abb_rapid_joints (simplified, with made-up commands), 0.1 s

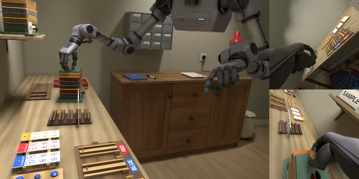R joints 21 31 91 42 -77 -16, 568 -431 194, -1 0 -100, 95 30 -1, 30, tips 15 24 124, 22 69 125, 5 69 125, -11 40 62, -27 38 55. L joints -15 27 124 2 -48 3, 471 387 220, 43 30 -85, -90 25 -36, 0, tips 32 -78 94, 26 -110 121, 5 -40 64, -11 -38 59, -27 -36 54. Torso joints 614. Base. Camera 1122 654 396, -68 -69 -26, -72 69 5
T_ROB_R: MoveAbsJ [21.0,31.0,90.5,41.5,-76.6,-16.2], v10, fine, tool0;
T_ROB_R: g_MoveTo 29.9;
T_ROB_R: Set_thumb [15.4,23.9,124.0];
T_ROB_R: Set_index [22.5,69.1,124.7];
T_ROB_R: Set_middle [5.0,68.6,125.0];
T_ROB_R: Set_ring [-11.4,40.4,61.7];
T_ROB_R: Set_little [-27.3,38.3,55.4];
T_ROB_L: MoveAbsJ [-14.8,27.4,123.9,2.2,-47.7,2.5], v10, fine, tool0;
T_ROB_L: g_MoveTo 0.0;
T_ROB_L: Set_thumb [32.4,-78.2,94.0];
T_ROB_L: Set_index [26.5,-110.1,121.2];
T_ROB_L: Set_middle [5.0,-40.1,64.2];
T_ROB_L: Set_ring [-11.2,-37.7,58.9];
T_ROB_L: Set_little [-26.8,-36.0,54.4];
Set_torso [613.9];
Set_base [0.0,0.0,0.0];

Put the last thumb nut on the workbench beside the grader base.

T_ROB_R: MoveAbsJ [18.9,23.8,94.2,17.1,-76.3,11.4], v1000, fine, tool0;
T_ROB_R: g_MoveTo 30.3;
T_ROB_R: Set_thumb [15.9,24.4,123.8];
T_ROB_R: Set_index [22.3,69.3,124.6];
T_ROB_R: Set_middle [5.0,69.5,125.0];
T_ROB_R: Set_ring [-11.5,39.7,65.3];
T_ROB_R: Set_little [-27.3,37.3,59.4];
T_ROB_L: MoveAbsJ [-14.8,27.3,123.8,2.2,-47.7,2.5], v10, fine, tool0;
T_ROB_L: Set_thumb [32.3,-78.2,94.0];
T_ROB_L: Set_index [26.7,-109.6,121.0];
T_ROB_L: Set_middle [5.0,-39.9,65.0];
T_ROB_L: Set_ring [-10.8,-37.7,58.9];
T_ROB_L: Set_little [-26.9,-36.0,54.3];
Set_base [-0.1,-0.2,0.0];
